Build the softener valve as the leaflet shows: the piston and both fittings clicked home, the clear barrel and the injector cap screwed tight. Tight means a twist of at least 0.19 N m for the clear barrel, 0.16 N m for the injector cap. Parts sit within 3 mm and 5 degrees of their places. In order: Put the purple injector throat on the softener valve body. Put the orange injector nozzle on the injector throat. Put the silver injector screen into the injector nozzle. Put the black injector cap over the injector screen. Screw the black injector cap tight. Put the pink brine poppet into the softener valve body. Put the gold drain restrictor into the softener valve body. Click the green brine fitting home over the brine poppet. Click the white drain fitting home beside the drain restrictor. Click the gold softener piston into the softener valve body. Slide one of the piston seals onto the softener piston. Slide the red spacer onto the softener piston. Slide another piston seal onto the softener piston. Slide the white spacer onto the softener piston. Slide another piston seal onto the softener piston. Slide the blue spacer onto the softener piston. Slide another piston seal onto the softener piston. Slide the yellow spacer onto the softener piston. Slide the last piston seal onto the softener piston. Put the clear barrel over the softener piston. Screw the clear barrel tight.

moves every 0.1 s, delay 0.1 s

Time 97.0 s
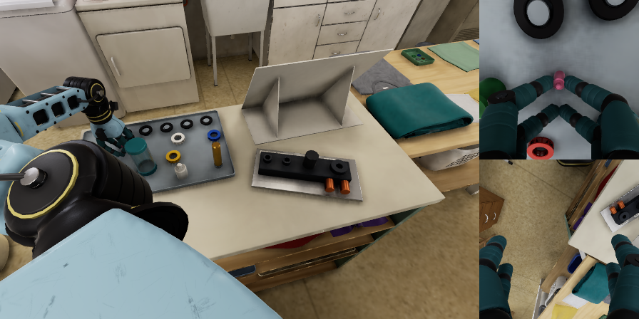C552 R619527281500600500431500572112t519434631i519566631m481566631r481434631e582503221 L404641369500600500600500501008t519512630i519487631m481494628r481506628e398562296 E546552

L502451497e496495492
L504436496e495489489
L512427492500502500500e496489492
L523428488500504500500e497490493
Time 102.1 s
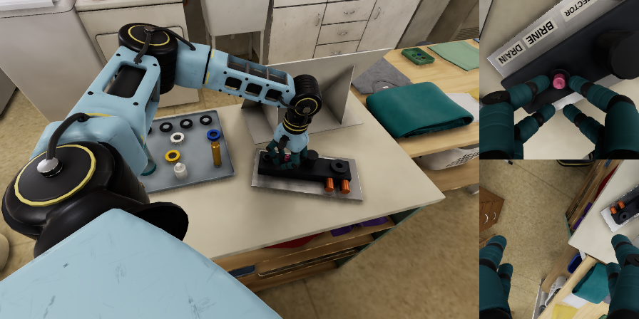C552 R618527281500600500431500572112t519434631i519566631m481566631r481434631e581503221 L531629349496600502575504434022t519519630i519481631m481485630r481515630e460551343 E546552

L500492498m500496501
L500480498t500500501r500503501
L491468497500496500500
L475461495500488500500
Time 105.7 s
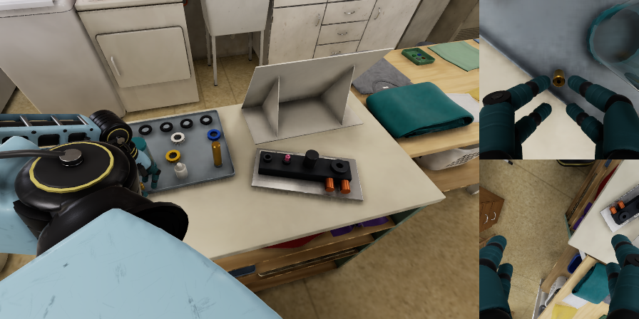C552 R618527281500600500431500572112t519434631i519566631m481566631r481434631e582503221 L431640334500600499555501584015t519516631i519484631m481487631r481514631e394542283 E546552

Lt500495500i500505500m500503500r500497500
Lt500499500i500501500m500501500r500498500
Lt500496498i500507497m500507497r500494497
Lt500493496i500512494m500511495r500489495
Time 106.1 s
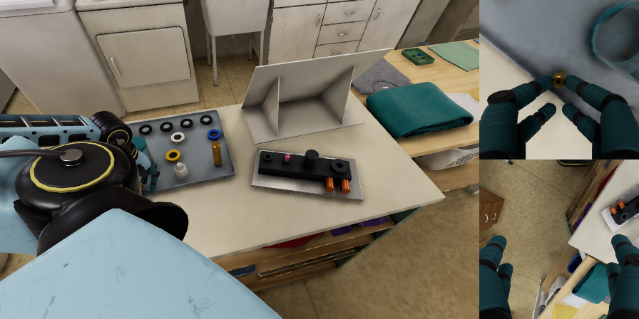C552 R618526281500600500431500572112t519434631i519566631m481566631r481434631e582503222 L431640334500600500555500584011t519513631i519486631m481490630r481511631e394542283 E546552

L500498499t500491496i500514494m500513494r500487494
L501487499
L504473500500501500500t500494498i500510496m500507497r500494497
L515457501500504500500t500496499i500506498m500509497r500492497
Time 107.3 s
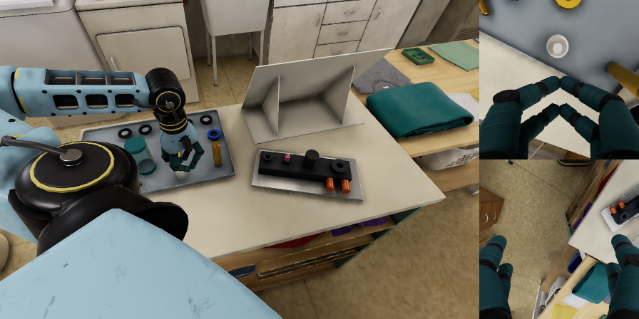C552 R618526281500600500431500572112t519434631i519566631m481566631r481434631e582503221 L469620341500600500578501562001t519509631i519492630m481492630r481509630e403545309 E546552

hold
L504498498
hold
hold
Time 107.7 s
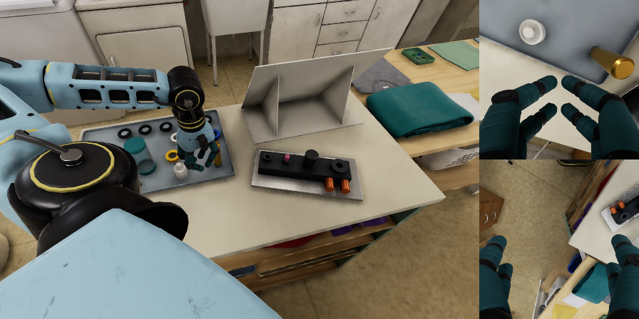C552 R618526281500600500431500572112t519434631i519566631m481566631r481434631e582503221 L473620341500600500580500560004t519510631i519490631m481490631r481510631e405546313 E546552

hold
L493490501
L481481504t500506500i500494500m500494500r500506500
L461476509t500518500i500482500m500482500r500518500
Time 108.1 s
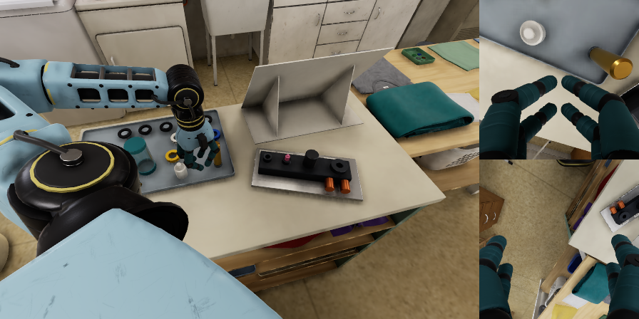C552 R618526281500600500431500572112t519434631i519566631m481566631r481434631e581503221 L471618342500600500580500560006t519511631i519489631m481489631r481511631e403546310 E546552

L442479514t500526500i500473500m500473500r500526500
L429483518m500478500r500522500e481492453
L423487520e484494454
L423489520e488497460
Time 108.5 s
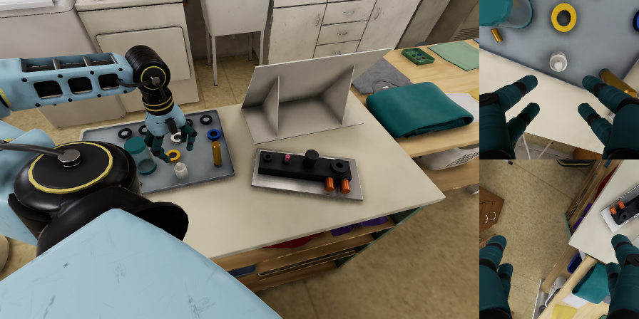C552 R618526281500600500431500572112t519434631i519566631m481566631r481434631e582503221 L451612348501600500580499560055t519536631i519465631m481465631r481535631e397543295 E546552

L427490519t500502500e493496470
L439491515i500499500e496498480
L454493511
L473496506
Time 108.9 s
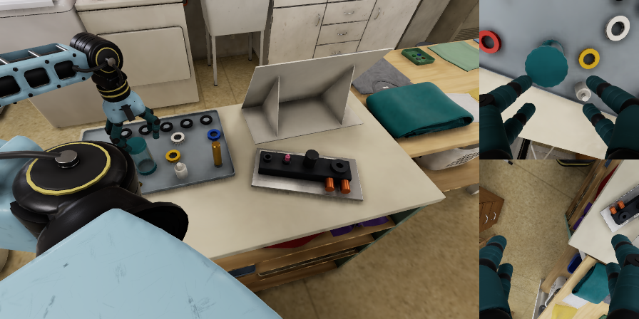C552 R619526281500600500431500572112t519434631i519566631m481566631r481434631e582503221 L430609354501600500580499560059t519537631i519463631m481463631r481537631e395542286 E546552

L487498502
hold
hold
hold
hold
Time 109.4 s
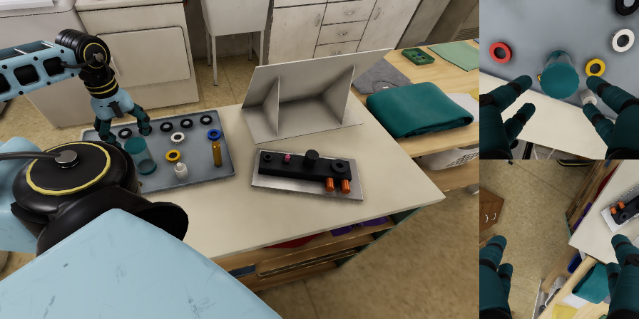C552 R618526281500600500431500572112t519434631i519566631m481566631r481434631e582503221 L426609355500600500580500560059t519538631i519463631m481463631r481537631e395542286 E546552

hold
hold
L501499498
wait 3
L500512500
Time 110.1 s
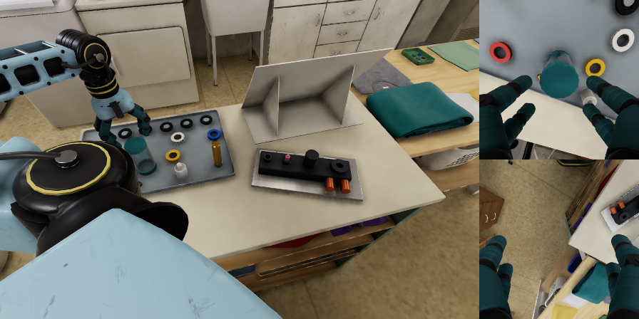C552 R619526281500600500431500572112t519434631i519566631m481566631r481434631e582503221 L427609355500600500580500560059t519538631i519463631m481463631r481537631e395542286 E546552

L499523501
L499529500
L499526499
L500517499
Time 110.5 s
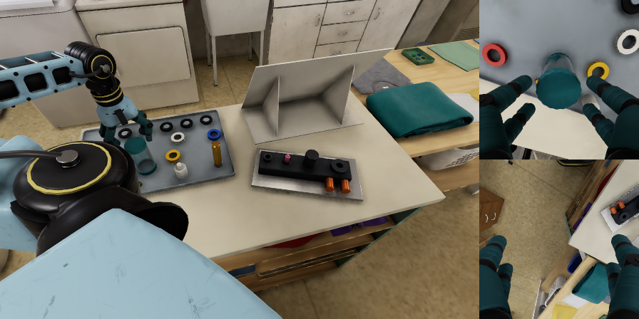C552 R618526281500600500431500572112t519434631i519566631m481566631r481434631e582503221 L426617355500600499580500560059t519538631i519463631m481463631r481537631e395542288 E546552

L500508498
hold
Lt500494500i500506500m500506500r500494500
Lt500488500i500512500m500512500r500488500
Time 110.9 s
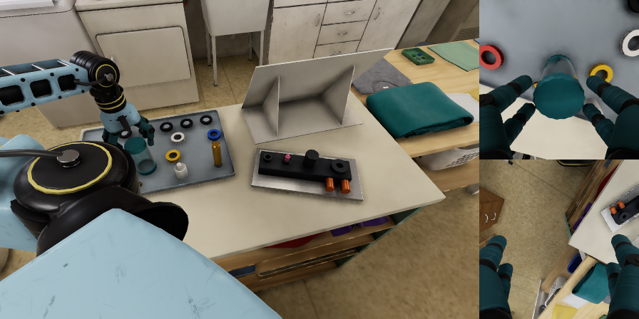C552 R619526281500600500431500572112t519434631i519566631m481566631r481434631e582503221 L426619355500600500580500560057t519537631i519463631m481464631r481537631e395542289 E546552

Lt500488500i500512500m500512500r500488500
Lt500496499i500506499m500506499r500494499
Lt500490497i500517496m500518496r500483496
Lt500481493i500530489m500531489r500470489
Lt500477492i500535486m500536485r500465485
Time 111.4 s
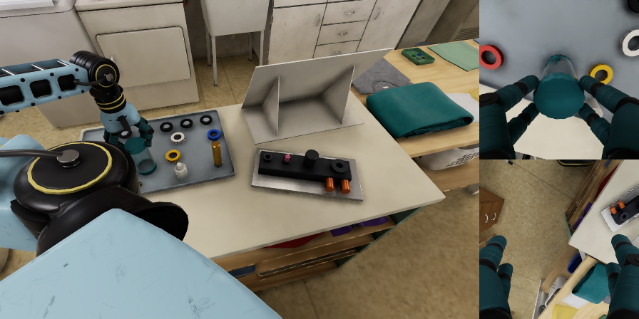C552 R618526281500600500431500572112t519434631i519566631m481566631r481434631e582503221 L426619355500600500580500560042t519529631i519471631m481470631r481529631e395542288 E546552

hold
Lr500466486
Lt499480493
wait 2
L497490503e500503501
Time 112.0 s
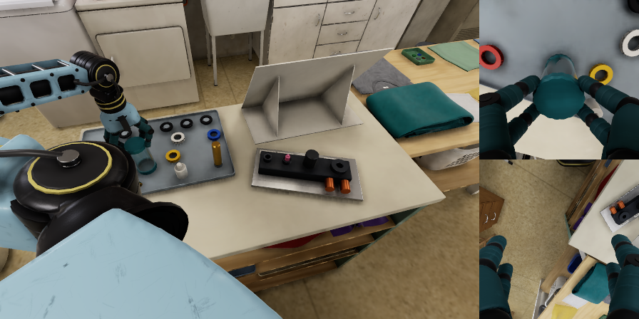C552 R619526281500600500431500572112t519434631i519566631m481566631r481434631e582503221 L426619355500600500580500560040t519527630i519471631m481471631r481528631e395542288 E546552

L493483510e500502502
L483485523e502504511
L475493534500500501500e505505522
L474501536e506507525
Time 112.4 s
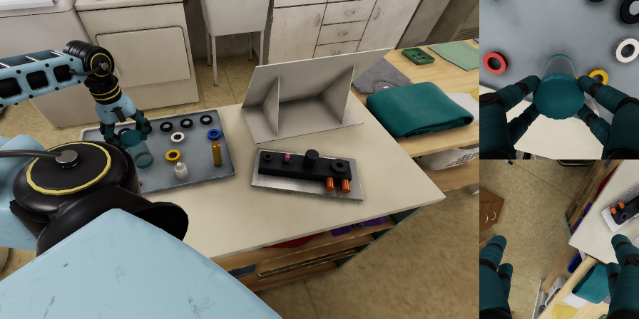C552 R618526281500600500431500572112t519434631i519566631m481566631r481434631e582503222 L422615362500600500580500560040t519527630i519471631m481471631r481528631e396543292 E546552

L479504530
L487506518
L494506507
L498506500
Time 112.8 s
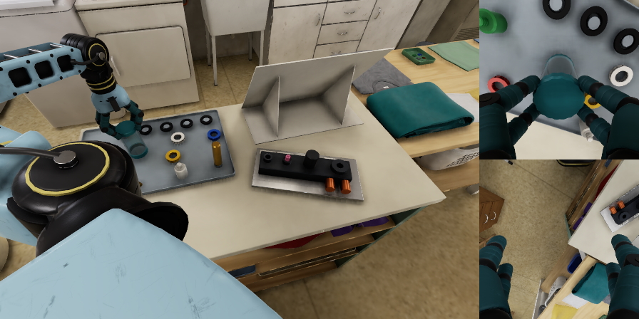C552 R619526281500600500431500572112t519434631i519566631m481566631r481434631e582503221 L417617369500600499580501560040t519527630i519471631m481471631r481528631e398545297 E546552

L499506498t499485496i500526491m500527490r500474491
Lt500495499i500509498m500510498r500491498
Lt500501500i500499500m500499500r500501500
Lt500503500i500497500m500497500r500503500
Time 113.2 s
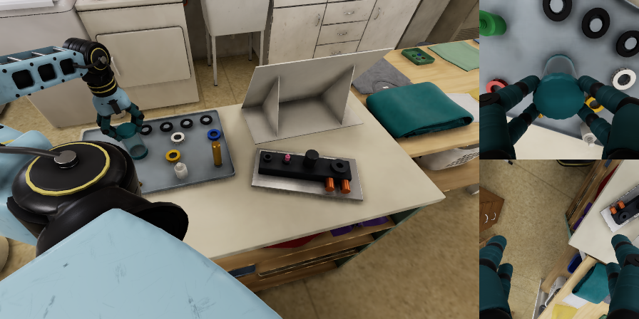C552 R619526281500600500431500572112t519434631i519566631m481566631r481434631e582503221 L416619370499600500580501560042t519529630i519470631m481470631r481529631e398545298 E546552

Lt500504500i500495500m500495500r500505500
Lt500507500i500493500m500494500r500507500
Lt499507501m500494500r500507500
Lt499504501i500497500m500497500r500504500
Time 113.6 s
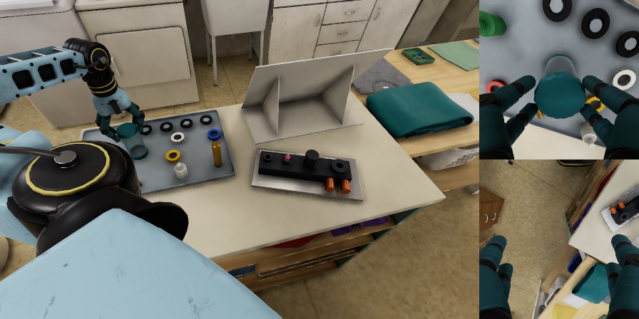C552 R619526281500600500431500572112t519434631i519566631m481566631r481434631e582503221 L416619370499600500580501560055t519535630i519464631m481464631r481536631e397545298 E546552

Lm500499500r500501500
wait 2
L500486498
L501473494500499500500t500494500i500506500m500506500r500494500
L502465478500492500500t500488500i500512500m500512500r500488500
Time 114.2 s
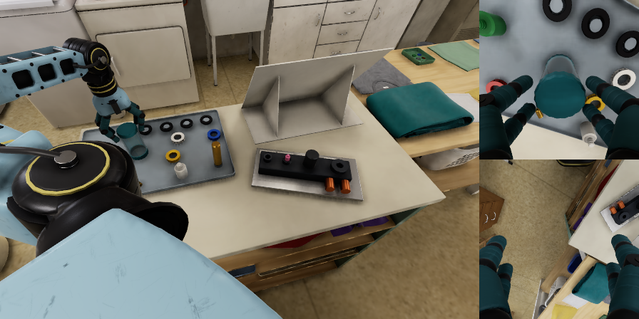C552 R619526281500600500431500572112t519434631i519566631m481566631r481434631e582503221 L416617369499600500580501560057t518537631i519463631m481463631r481537631e397544297 E546552

L502468459500485500500t500488500i500512500m500512500r500488500e491491462
L503490442500479500500t500493500i500508500m500508500r500492500e490494449
L503515436500477499500t500493498i500510498m500510498r500490498e492498446
L503541444500480499500t500497500i500504500m500504500r500496500e496502461
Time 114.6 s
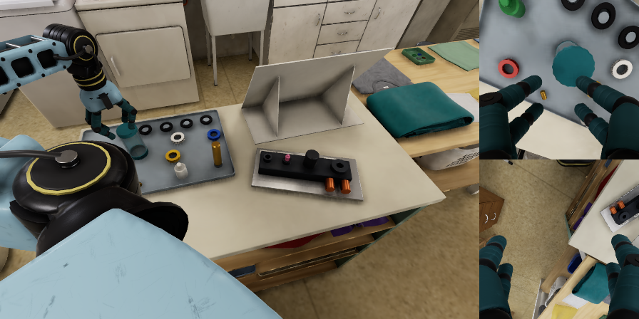C552 R619526281500600500431500572112t519434631i519566631m481566631r481434631e582503221 L417609357499600501569500573034t518525631i519475631m481475631r481525631e394542282 E546552

L503555459499485499500t500493498i500510497m500510497r500490497e498504479
L503554475t500486495i500521492m500521492r500480492e499506495
L502543487499496499500t500497499i500506499m500506499r500495499
L501526494t500505502i500493503m500493503r500507503
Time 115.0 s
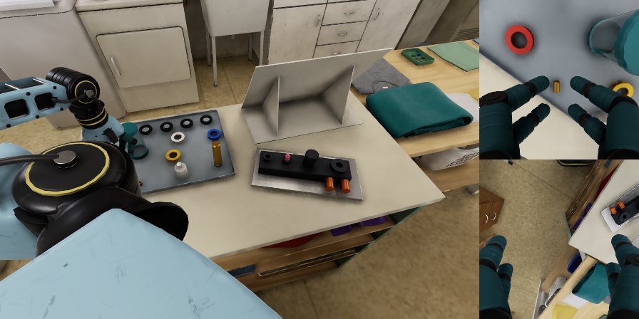C552 R618526281500600500431500572112t519434631i519566631m481566631r481434631e582503222 L418626344500600500556500583008t518514628i519489627m481489627r481511627e394543278 E546552

Lr500512505
hold
Lm500496501
hold
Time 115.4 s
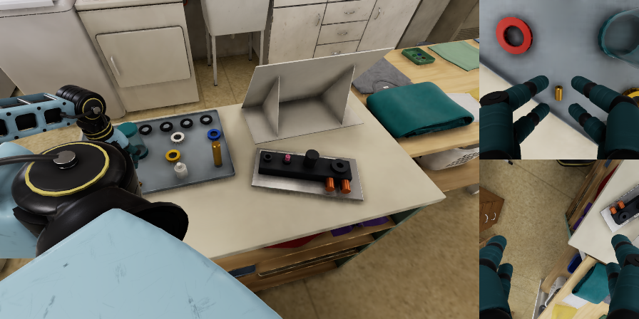C552 R619526281500600500431500572112t519434631i519566631m481566631r481434631e582503222 L418631344500600500556500583026t518521631i519479631m481479631r481521631e394544278 E546552

hold
hold
L500510499
L500521498500501500500
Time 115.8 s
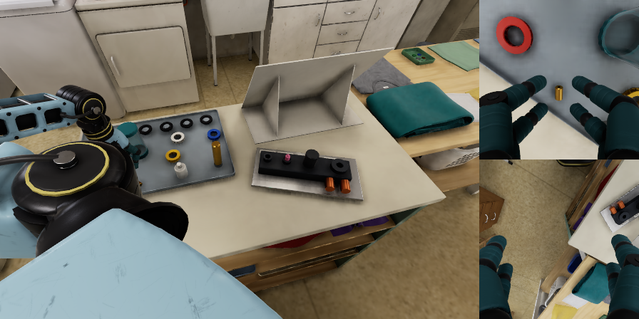C552 R619526281500600500431500572112t519434631i519566631m481566631r481434631e582503222 L418631344500600500556500583027t518522631i519478631m481479631r481521631e394544278 E546552

L500526499
L500525499e500508510
L500521499501501500500e500507507
L500518498e500507505
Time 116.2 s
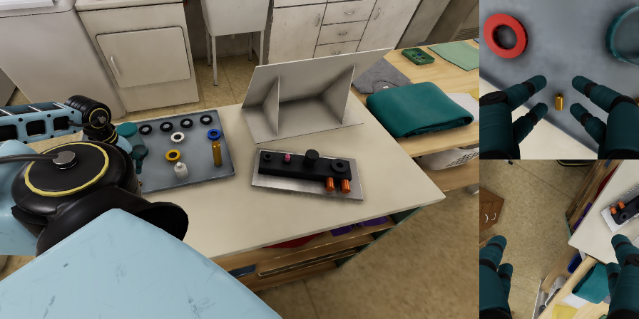C552 R619526281500600500431500572112t519434631i519566631m481566631r481434631e582503222 L418639344500600499556500583027t518522631i519478631m481479631r481521631e394546282 E546552

L500512498
hold
hold
Lt500495500i500506500m500506500r500495500
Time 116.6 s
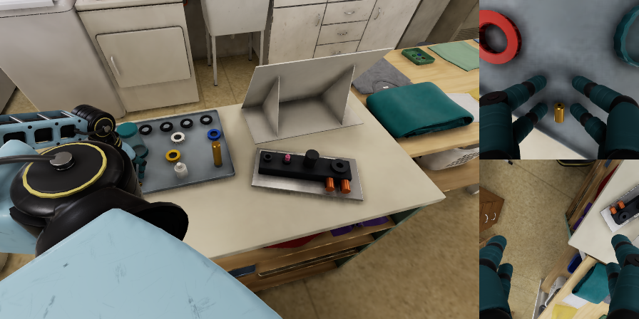C552 R619526281500600500431500572112t519434631i519566631m481566631r481434631e582503222 L418643344500600500557500582027t518522631i519478631m481479631r481521631e394547283 E546552

hold
Lm500506500r500495500
Lt500495500i500506500m500506500r500495500
Lt500495500i500506500m500506500r500495500
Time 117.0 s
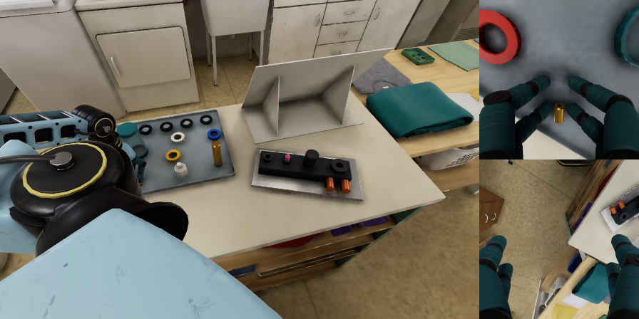C552 R619526281500600500431500572112t519434631i519566631m481566631r481434631e582503222 L418643344500600500557500582016t518516631i519484631m481485631r481516631e394547283 E546552

Li500506500m500506500r500495500
Lt500495500i500507499m500506499r500495500
Lt500495500i500507499m500501499r500500499
Lt500495500i500506499r500500499
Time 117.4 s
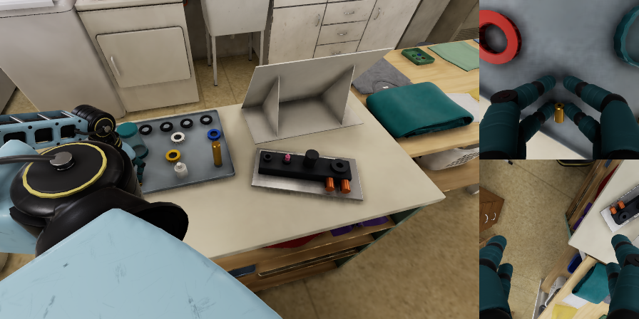C552 R619526281500600500431500572112t519434631i519566631m481566631r481434631e582503222 L418643344500600500557500582003t518510631i519491631m481488632r481514632e394547283 E546552

Lt500495500i500505500
Lt500499500i500501500m500502499r500498500
Lt500497499i500505498m500508498r500493498
Lt500493496i500512494m500515494r500486495
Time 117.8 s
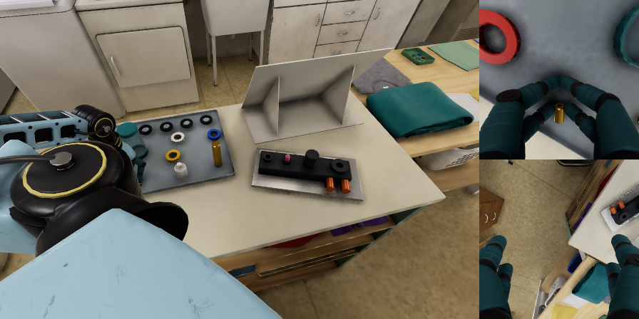C552 R619526281500600500431500572112t519434631i519566631m481566631r481434631e582503222 L418643344500600500557500582000t518507631i519493631m481488631r481514631e394547283 E546552

Lt500489494i500518490m500521491r500480491
L500499499m500520490
L500496499
L500493498i500516491m500518491r500481491
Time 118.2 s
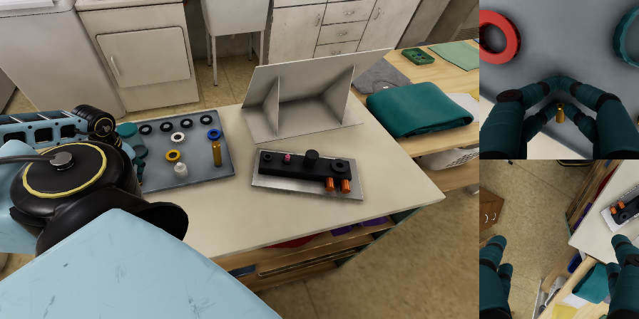C552 R619526281500600500431500572112t519434631i519566631m481566631r481434631e582503222 L418643344500600500557500582000t518506630i519495630m481492630r481512631e394547283 E546552

L500491498
L500491498t500493496i500512493m500510495r500489494
L500493499t500500499i500502499m500498501r500502501
Li500501499m500497501
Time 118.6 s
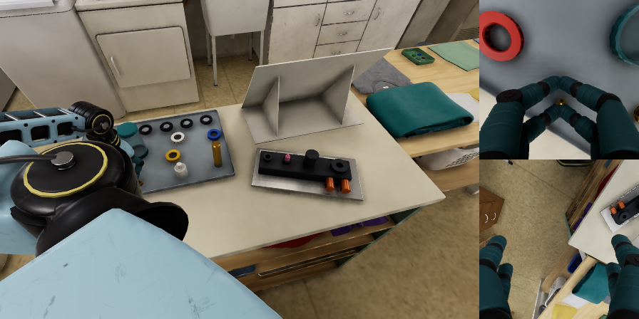C552 R618526281500600500431500572112t519434631i519566631m481566631r481434631e582503222 L418640344500600500557500582000t518507630i519495630m481496628r481507629e394546282 E546552

hold
Lt500500501i500500501m500499502r500500502
Lm500500502
Lt500499501m500501501r500499501
Lt500514500i500484500m500485500r500513500
Lm500485500
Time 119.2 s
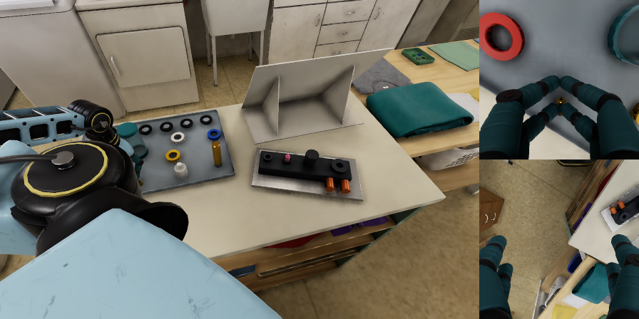C552 R619526281500600500431500572112t519434631i519566631m481566631r481434631e582503222 L418640344500600500557500582002t518510631i519491631m481492631r481510631e394546282 E546552

Li500487500r500511500
Lm500494500
Lt500501500
Lt500499500
L501501499500501500500
L502504500500503501500
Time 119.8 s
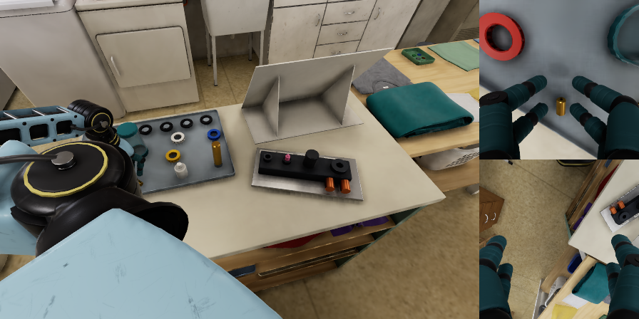C552 R619526281500600500431500572112t519434631i519566631m481566631r481434631e582503222 L418640344500600500557500582026t518521631i519479631m481479631r481521631e394546282 E546552

L503508500
L502511500
L501510499500501500500
hold
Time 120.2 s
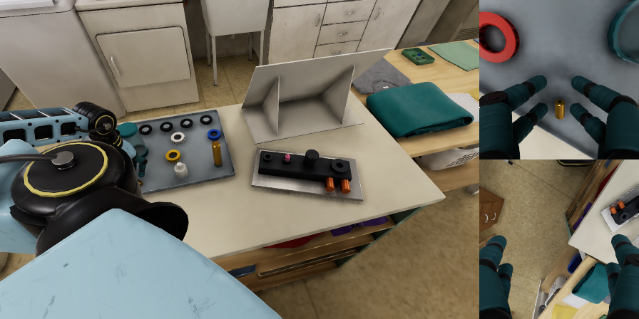C552 R619526281500600500431500572112t519434631i519566631m481566631r481434631e582503222 L419643344499600500559500581026t518521631i519479631m481479631r481521631e394547284 E546552

hold
L500502499
Lt500496500i500505500m500505500r500495500
hold
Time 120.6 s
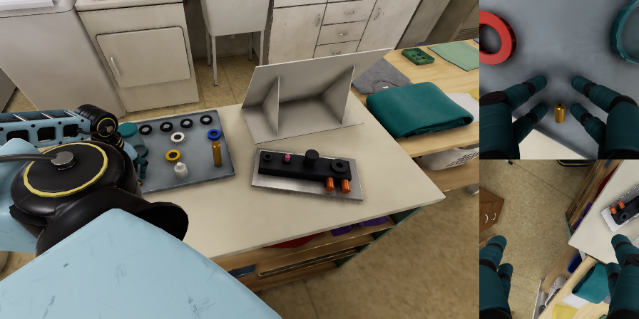C552 R618526281500600500431500572112t519434631i519566631m481566631r481434631e582503222 L419643344500600500559500581026t518521631i519479631m481479631r481521631e394547285 E546552

Lt500496500
L500502499t500496501i500506500m500505500r500494500
Lt500496500i500507499m500505500
Lt500495500m500505500r500493499
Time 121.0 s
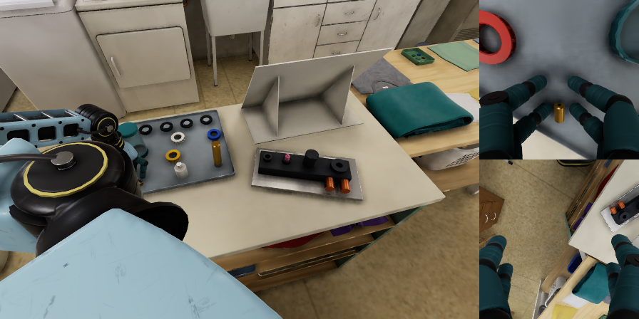C552 R618526281500600500431500572112t519434631i519566631m481566631r481434631e582503222 L419643345499600500559500581021t518515631i519479632m481484631r481520632e394547285 E546552

Lt500495500i500508499m500505500r500492499
Li500506499
Li500505500
Li500504500r500494499
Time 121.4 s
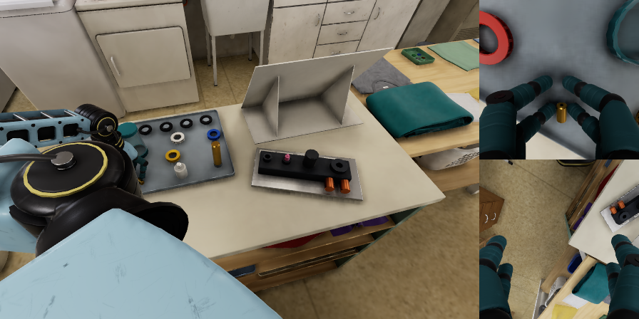C552 R618526281500600500431500572112t519434631i519566631m481566631r481434631e581503222 L419643345500600501559499581007t518510631i519487631m481489631r481518632e394547285 E546552

Lr500493499
hold
L499500497r500491499
L499496497r500490499e499501496
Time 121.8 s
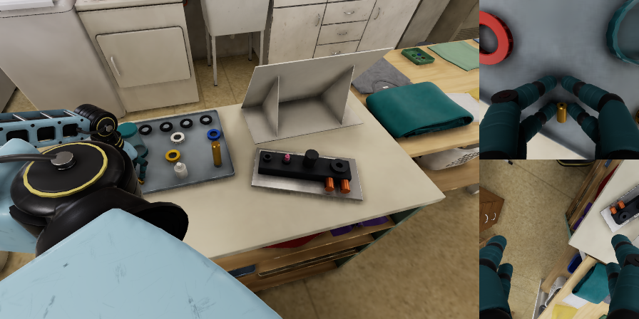C552 R618526281500600500431500572112t519434631i519566631m481566631r481434631e582503222 L419643345500600501559499581004t518510631i519490631m481490631r481518632e394547284 E546552

L499493497r500489498
L499489498r500490498
L500489498m500503499
hold
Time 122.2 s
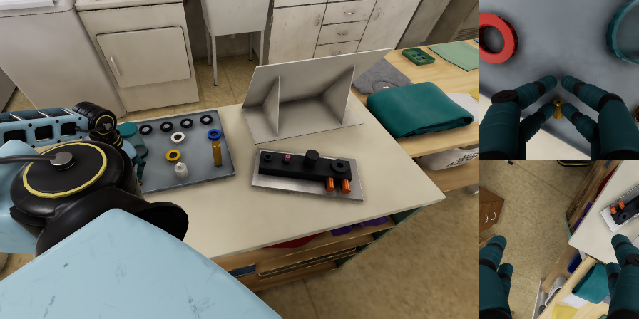C552 R619526281500600500431500572112t519434631i519566631m481566631r481434631e582503222 L419641344500600500559500580004t518510631i519490631m481489631r481507631e394547283 E546552

Lr500501500
Lr500504501
hold
hold
